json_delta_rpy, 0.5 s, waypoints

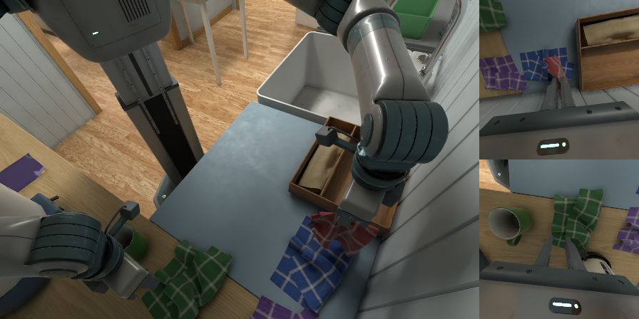R 571 -246 108, -1 0 -100, 92 38 -1, 31. L 734 167 181, 0 0 -100, -39 92 0, 9. Base. Camera 802 -78 669, -54 25 -81, 55 83 -11

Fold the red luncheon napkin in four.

{"right": {"position": {"x": -0.2, "y": 0.3, "z": 0.2}}, "left": {"position": {"x": -14.6, "y": 70.7, "z": -31.3}, "rotation": {"roll": -6.5, "pitch": -2.9, "yaw": 0.2}, "grip": 0.04}}
